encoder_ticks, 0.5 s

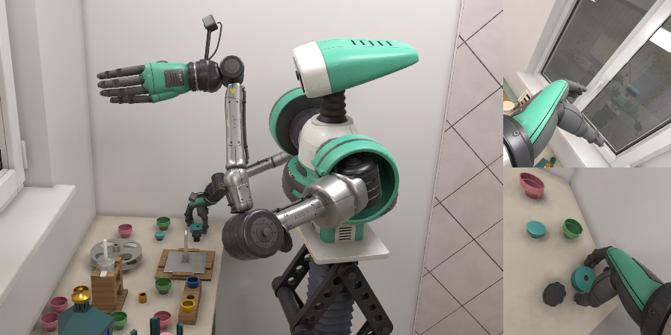R joints -37 49 16 87 18 -42 70, 260 -621 19, 0 1 -100, 51 -86 -1, 65, tips 15 7 124, 24 87 125, 6 87 125, -10 41 66, -21 39 59. L joints 77 30 -25 119 28 -94 111, 500 121 765, 71 -66 -23, -70 -71 -11, 96, tips 15 12 123, 21 -106 124, 4 -106 125, -13 -107 122, -28 -104 102. Torso joints 397. Base. Camera 511 1447 1108, -19 -90 -38, -98 20 3
1627,2610,2225,3035,2254,1572,2840,65,15,7,124,24,87,125,6,87,125,-10,41,66,-21,39,59,2922,2385,1767,3400,2371,973,3306,96,15,12,123,21,-106,124,4,-106,125,-13,-107,122,-28,-104,102,397,0,0,2048

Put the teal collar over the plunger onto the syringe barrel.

1627,2610,2226,3035,2254,1572,2840,37,15,14,124,24,77,125,6,79,125,-10,41,65,-21,39,59,2922,2385,1767,3400,2371,973,3306,96,15,12,123,21,-106,124,4,-106,125,-13,-107,122,-28,-104,102,397,0,0,2048
